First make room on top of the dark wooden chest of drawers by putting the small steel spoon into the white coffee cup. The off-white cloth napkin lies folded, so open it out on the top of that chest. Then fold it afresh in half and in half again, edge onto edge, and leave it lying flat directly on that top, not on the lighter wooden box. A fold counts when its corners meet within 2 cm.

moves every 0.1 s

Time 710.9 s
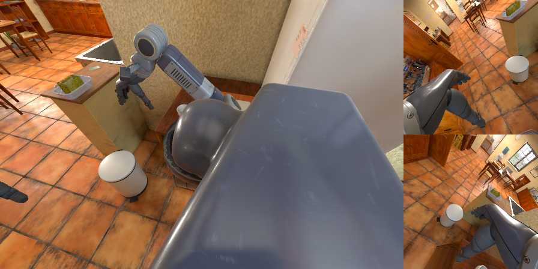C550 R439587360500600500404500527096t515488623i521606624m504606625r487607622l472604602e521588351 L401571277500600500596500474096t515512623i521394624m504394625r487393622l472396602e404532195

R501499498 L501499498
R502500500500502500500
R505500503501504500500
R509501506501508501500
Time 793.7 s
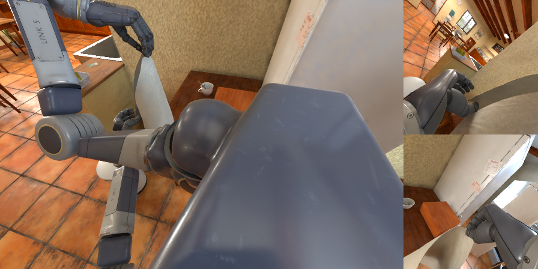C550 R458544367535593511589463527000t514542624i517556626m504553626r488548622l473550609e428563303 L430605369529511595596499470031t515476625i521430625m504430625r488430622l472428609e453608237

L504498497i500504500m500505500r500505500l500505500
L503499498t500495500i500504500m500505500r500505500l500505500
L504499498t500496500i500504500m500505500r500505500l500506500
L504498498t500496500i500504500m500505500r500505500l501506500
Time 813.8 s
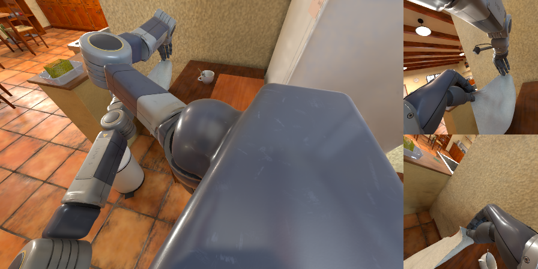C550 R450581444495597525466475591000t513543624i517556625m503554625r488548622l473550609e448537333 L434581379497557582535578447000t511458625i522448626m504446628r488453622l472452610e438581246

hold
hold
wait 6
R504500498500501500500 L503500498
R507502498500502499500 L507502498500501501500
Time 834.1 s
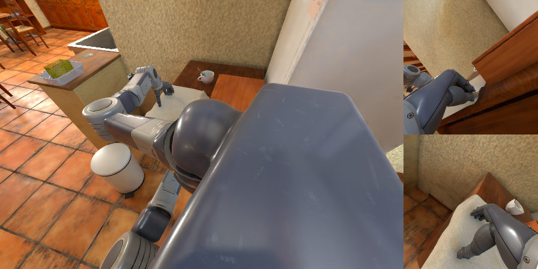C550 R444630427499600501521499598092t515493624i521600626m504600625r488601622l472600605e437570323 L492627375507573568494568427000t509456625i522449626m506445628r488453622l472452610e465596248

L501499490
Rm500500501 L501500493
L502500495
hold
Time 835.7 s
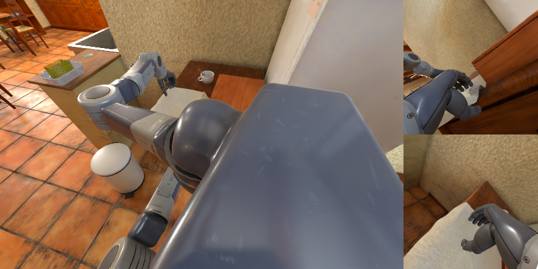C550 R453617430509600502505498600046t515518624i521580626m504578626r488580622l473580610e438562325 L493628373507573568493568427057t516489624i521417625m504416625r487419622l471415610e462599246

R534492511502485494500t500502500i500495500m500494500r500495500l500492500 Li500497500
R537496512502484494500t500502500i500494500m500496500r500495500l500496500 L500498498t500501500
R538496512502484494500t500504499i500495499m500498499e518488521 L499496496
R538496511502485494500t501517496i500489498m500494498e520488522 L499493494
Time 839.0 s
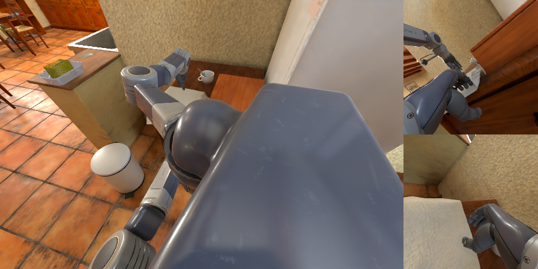C550 R470621446516598509458498591036t515522624i521572625m504572625r488573622l472575609e456560344 L488634374506580560493560420060t515491624i521416625m504416625r487415621l472413609e462595248

R498517498500500501500 L512500494
R500514499 L509501495
R501511499 L506503496
R501507498 L504502497
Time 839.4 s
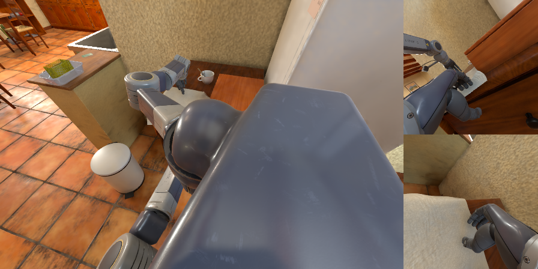C550 R468629446515598509459498591036t515522624i521572625m504572625r488573622l472575609e456564345 L492636372506580560493560420060t515491624i521416625m504416625r487415621l472413609e464597247

R501503498 L502502497
R501501498
hold
Lm501501500
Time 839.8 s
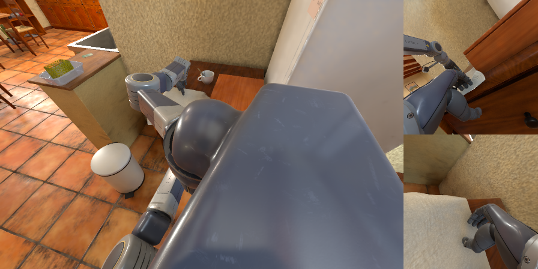C550 R468630446515598509459498591036t515522624i521572625m504572625r488573622l472575609e457564345 L493636372506580560493560421061t515491624i521415625m504415626r487415621l472413609e465598247

hold
hold
hold
R502501500i501501500
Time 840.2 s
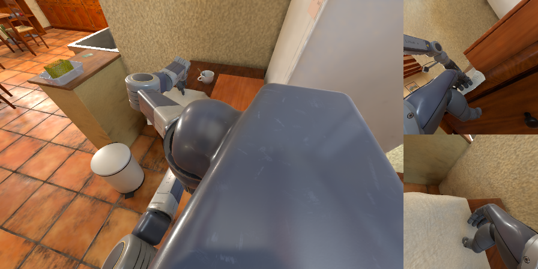C550 R468630446515598509459498591036t515522624i521572625m504572625r488573622l472575609e457564345 L493636372506580560493560421061t515491624i521415625m504415625r487415621l472413609e465598247

R503501502 Lm500502499
R505502504 Li500502500
R506502506
R507503508
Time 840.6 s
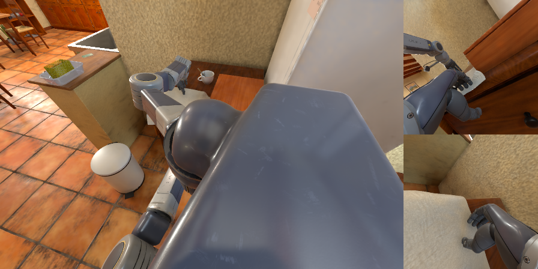C550 R469630448515598509459498591037t516520624i522572625m504572625r488573622l472575609e459565347 L493636372506580560493560421061t515491624i521415625m504415625r487415621l472413609e465598247

R508503509i499501500
R507503507 Lm500502500
R506504505500500500500
R505504504t499502500 Li500503500m500502501
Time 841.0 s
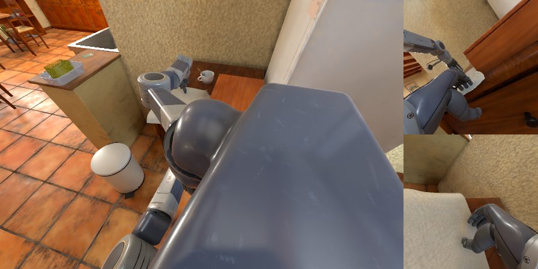C550 R471630452515599509459498591038t516520624i521572625m504572625r488573622l472575609e464566350 L493636372506580560493560421061t515491624i521415625m504416625r487415621l472413609e465598248

R504504502
R504504501500500499500
Rt499503500i500500501 Li499502500
Lm500501500
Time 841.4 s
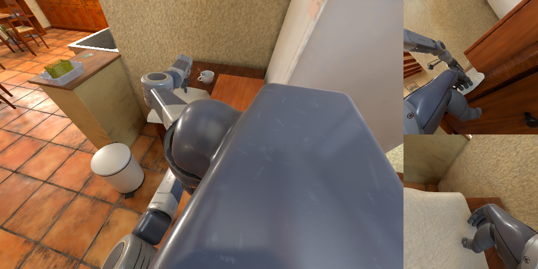C550 R471630453516598508459499591037t515520624i521572625m504572625r488573622l472575609e465567351 L493636373506580560493560421060t515491624i521416625m504416626r487415621l472413609e465598248

Rt499503500i500501501
Rt500501500
Rt500499500i500503501 Li500501500
hold
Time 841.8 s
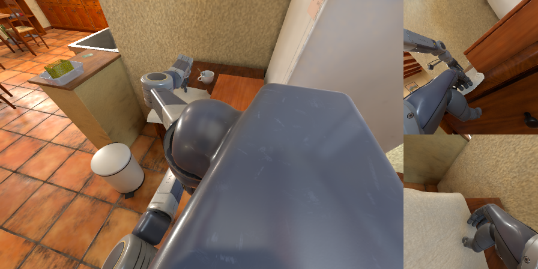C550 R471630453515598509458498591034t515522624i521570626m504572625r488573622l472575609e465567351 L493636373506580560493560421060t515491624i521416625m504416625r487415621l472413609e465598248

R504502498e502498501 L500500499
R504498497500499499500i500504500 L500499499
R506492496501498499500i500504500 L500497499
R507482494502498498500 L500495499
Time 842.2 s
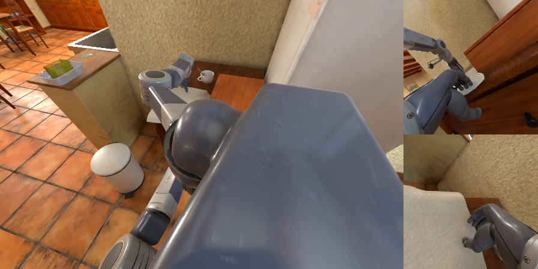C550 R472629452516598510457498590037t515522624i521574626m504572625r488573622l472575609e464564349 L493636372506580560493560420060t515491624i521417625m504416625r487415621l472413609e464598247

R511480490504496497500i500499500 L500492498i501500500
R518488485506494496500 L501490497m500499500
R524498482506492496500e491491495 L501491496i500499500
R525503482506492496500e496492497 L502491497e498497501
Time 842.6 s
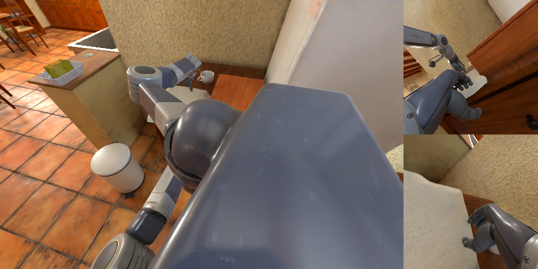C550 R481625446520596520448493585036t515522624i521573626m504572625r488573622l472575609e459560346 L493633372506580560493560420060t515491624i521416625m504416625r487415621l472413609e461597247

R526505484506493496500i500499500 L503492498e495493503
R525507487505494497500 L503493497e494493503
R525509492503495498500 L502493497e496495502
R525511500 L503494496e497497501
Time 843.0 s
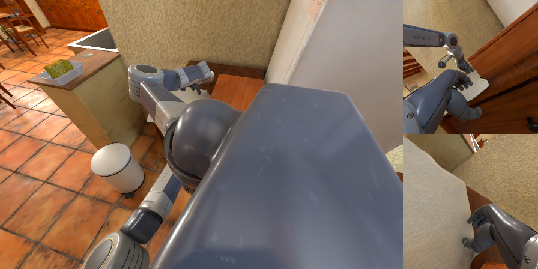C550 R492628443521594528441490580036t515522624i521572626m504572625r488573622l472575609e459559347 L494630371506580560493560420060t515491624i521416625m504416625r487415621l472413609e458595248

R525509507 L504493496e498498501
R525504511 L504493497e499498501
R524502511 L504494497e500497502
R522502511 L503495497e499497502
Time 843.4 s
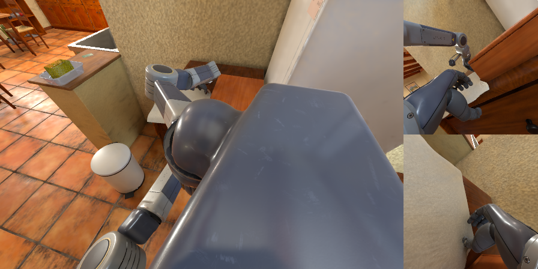C550 R502630448521594528441490580034t515523624i521572626m504572625r488573622l472575609e468562352 L495627370506580560493560420060t515491624i521416625m504416625r487415621l472413609e457594248

R519503510t500498500 L503495498e500498501
R515505507 L503497498e501499501
R512506505t500497501 L502498498e501499501
R509506503t500496501 L501498499e501499501
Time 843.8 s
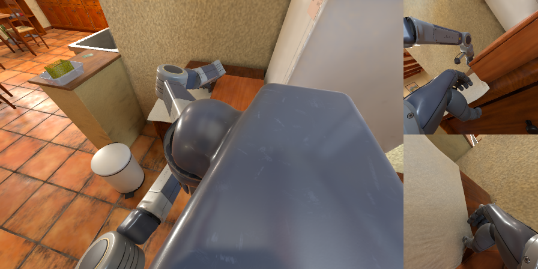C550 R507630452521594528441490580033t515524624i521572626m504572625r488573622l472575609e475563355 L496626370506580560493560421060t515491624i521416625m504416625r487415621l472413609e456594248

R506507501
Rt500494501
hold
hold
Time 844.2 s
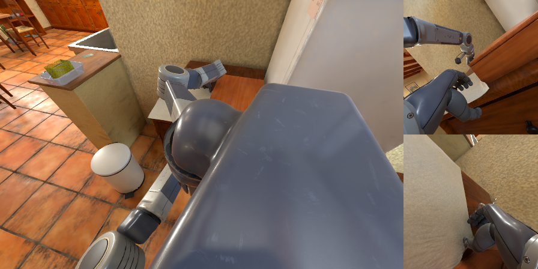C550 R507630452522594528441490580034t514523624i521572626m504572625r488573622l472575609e476563356 L496626370506580560493560421060t515491624i521416625m504416625r487415621l472413609e457594249

Rt502494502
L501500499
R502506499t503494502
R502503499500499500500
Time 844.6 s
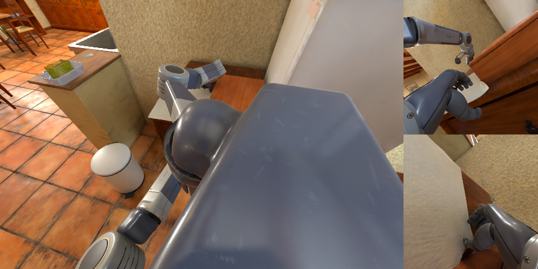C550 R507630452522594528441490580035t513522625i521572626m504572625r488573622l472575609e476563356 L496626370506580560493560421060t515491624i521416625m504416625r487415621l472413609e457594248

R502498499500498499500t504493501
R501488499500496498500
R498477499499495497500
R496473499499495497500t499502499
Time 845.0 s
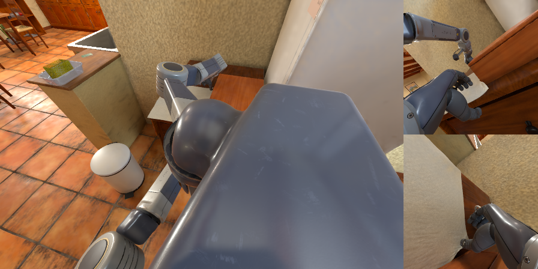C550 R507625451523593528437493577041t517516626i521572626m504572625r488573622l472575609e476561354 L496626370506580560493560420060t515491624i521416625m504416625r487415621l472413609e456594247

R497476498499495497500t498505499
R498483498499496498500
R500489500500498499500e503494500
R501495500
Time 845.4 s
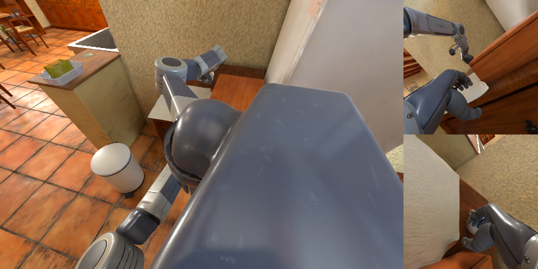C550 R506617452525593528432496573036t515521625i521572626m504572625r488573622l472575609e476558355 L496626370506580560493560420060t515491624i521416625m504416625r487415621l472413609e456594247

hold
hold
hold
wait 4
Re501505500
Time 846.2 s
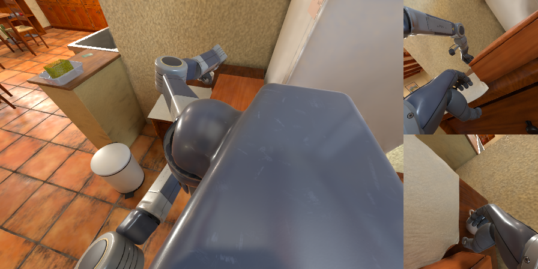C550 R506617452525593528432496573036t515521625i521572626m504572625r488573622l472575609e476557355 L496626370506580560493560420060t515491624i521416625m504416625r487415621l472413609e456594247

Re500515500 Le502498501
Re500524499
Re502525500
Re503523499
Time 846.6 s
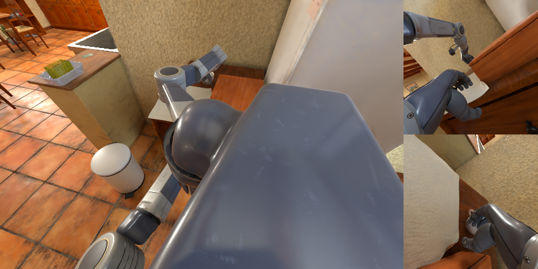C550 R506617452525593528432496573036t515521625i521572626m504572625r488573622l472575609e475565354 L496626370506580560493560420060t515491624i521416625m504416625r487415621l472413609e456594247

Re505523499
R501499498500500500500e507522499
Re508522498
Re510521499
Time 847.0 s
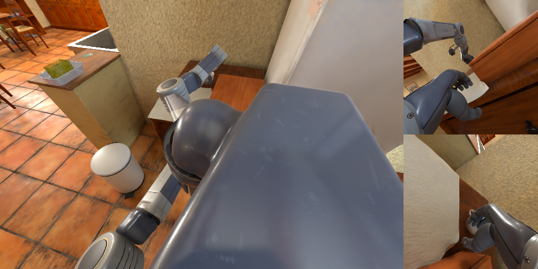C550 R506617452525593528432496573036t515521625i521572626m504572625r488573622l472575609e477575354 L496626370506580560493560420060t515491624i521416625m504416625r487415621l472413609e456594247

Re511519499
Rt500499500i500501500m500501500r500501500l500501500e512519498
R499493498t500491500i500510500m500510500r500509500l500508500e511514499
R498486497500501501500t500486500i500514500m500514500r500513500l501511500e505503501
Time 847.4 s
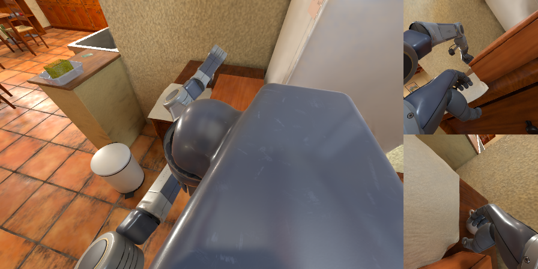C550 R506616452525593528432496573041t515519625i521575626m504575625r488575622l472577610e480583353 L496626370506580560493560420060t515491624i521416625m504416625r487415621l472413609e456594247

R494472496499502502500r500511500
R489459496499504503500
R485451497499506505500l500502500
R483449497500508507500l499502500
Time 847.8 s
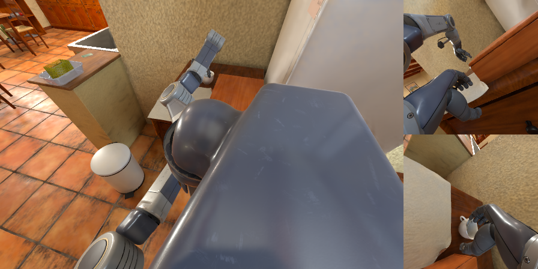C550 R501601451522594525437494577064t515507625i521586626m504586625r488586622l473586609e478576354 L496626370506580560493560420060t515491624i521416625m504416625r487415621l472413609e456594247

R482449498500510508500l499503500
R481449498500510508500
R480450498500509508500
R480451498500509508500e495469501
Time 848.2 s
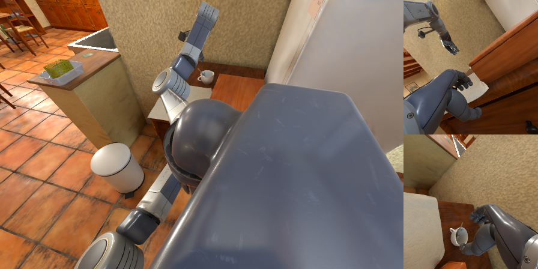C550 R492579450514596523450487586064t515507625i521586626m504586625r488586622l472589609e474565354 L496626370506580560493560420060t515491624i521416625m504416625r487415621l472413609e456594247

R483455498500508507500
R486461498500507506500
R489473498500505504500
R494482499500503503500
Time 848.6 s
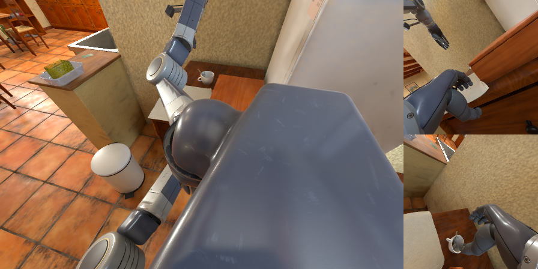C550 R485563450508597521461484590064t515507625i521586626m504586625r488586622l472589609e473556354 L496627370506580560493560421060t515491624i521416625m504416625r487415621l472413609e456594248

R497491499
hold
hold
hold
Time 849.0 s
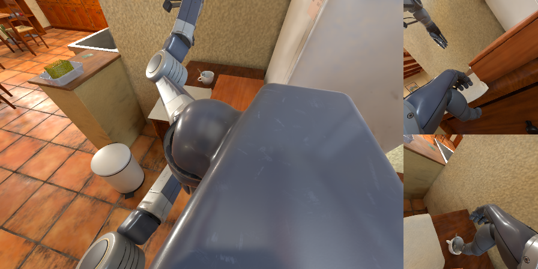C550 R484561450507598521462483591064t515507625i521586626m504586625r488586622l472589609e473554354 L496627370506580560493560420060t515491624i521416625m504416625r487415621l472413609e456594247

Re505504502
R501498498e510510503
Re516513506
Re518514506
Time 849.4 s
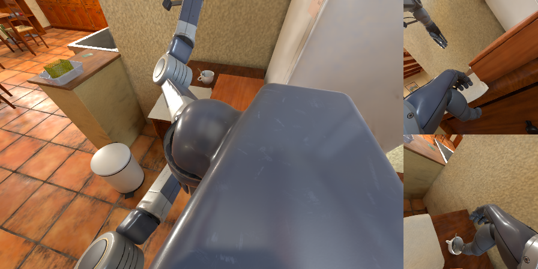C550 R484560450507598521462483591064t515507625i521586626m504586625r488586622l472589609e477557355 L496626370506580560493560420060t515491624i521416625m504416625r487415621l472413609e456594248

Re516512505
Re517511504
Re519510505 Le503499501
Re526511505
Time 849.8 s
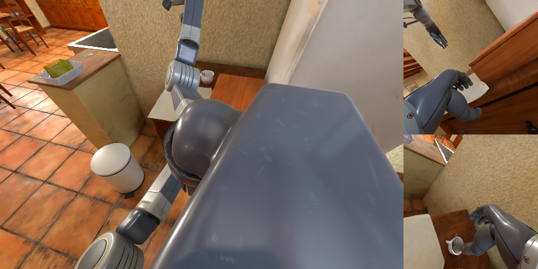C550 R484560450507597521462483591064t515507625i521586626m504586625r488586622l472589609e483561357 L496625370506580560493560421060t515491624i521416625m504416625r487415621l472413609e456594248

Re524508504
Re519504503
Re519503502
Re516502501
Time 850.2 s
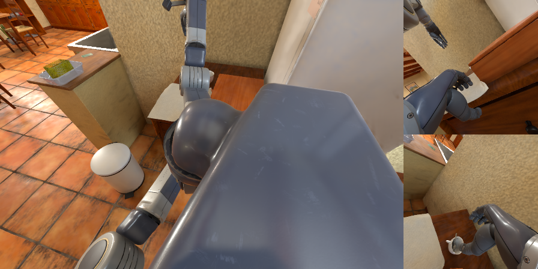C550 R484560450507598521462483591064t515507625i521586626m504586625r488586622l472589609e492564359 L496626370506580560493560421060t515491624i521416625m504416625r487415621l472413609e456594247

hold
hold
hold
hold
R500498498501501500500
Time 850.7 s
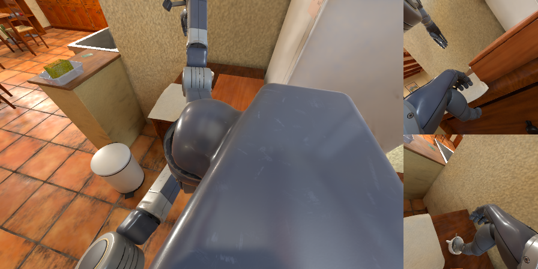C550 R484561450507598521462483591064t515507625i521586626m504586625r488586622l472589609e494565359 L496626370506580560493560420060t515491624i521416625m504416625r487415621l472413609e456594247

R500496498
R499493498502502501500e506499501
R497490499503503501500e507498501
R496488499503504501500e506497500
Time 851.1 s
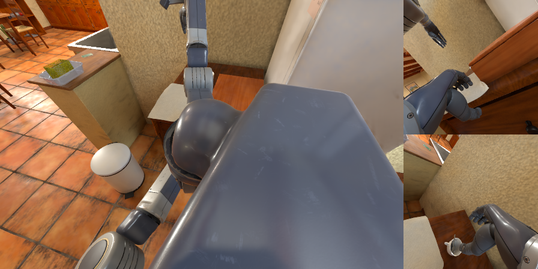C550 R482558451507597524465480592064t515507625i521586626m504586625r488586622l472589609e496565359 L496626370506580560493560421060t515491624i521416625m504416625r487415621l472413609e456594247

R493486498504505502500e507497501
R491486497505505502500e508499501
R488486497505505502500e509500499
R484487497505504502500e509497500
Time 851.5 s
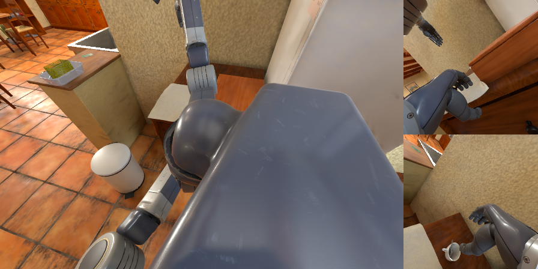C550 R477552451506595530473473592064t515507625i521586626m504586625r488586622l472589609e499565359 L496626370506580560493560421060t515491624i521416625m504416625r487415621l472413609e456594247

R481490495505504503500e511498500
R478494494505504503500e513498500
R475499493504503503500e512497500
R473505492503502503500e512496500
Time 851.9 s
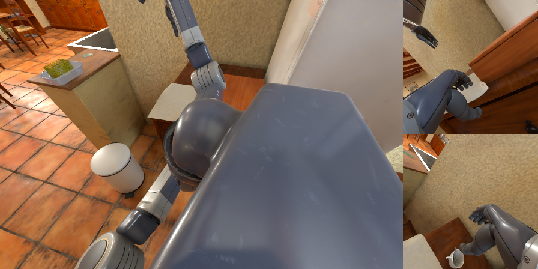C550 R467550449504593536479465592064t515507625i521586626m504586625r488586622l472589609e504563359 L496626370506580560493560420060t515491624i521416625m504416625r487415621l472413609e456594247

R471510490501502504500e511496499
R471518488500501504500e511495500
R473526487498501503500e511497499
R476534486496502503500e511495499
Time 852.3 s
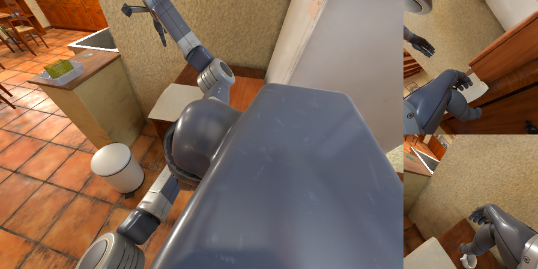C550 R454561444501594535483466592064t515507625i521586626m504586625r488586622l472589609e510562359 L496626370506580560493560420060t515491624i521416625m504416625r487415621l472413609e456594248

R479539486495502503500e510495499
R483543484494502503500e510496499
R488548482492503502500e510496499
R493550482491504502500e508496500
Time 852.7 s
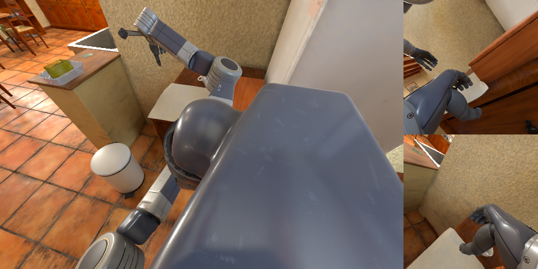C550 R447581437499597525488475596064t515507625i521586626m504586625r488586622l472589609e515560358 L496626370506580560493560420060t515491624i521416625m504416625r487415621l472413609e456594247

R498549482491505502500e507495498
R502548481491505501500e506496498
R506545481492506500500e506497498
R509541482492506500500e504497499
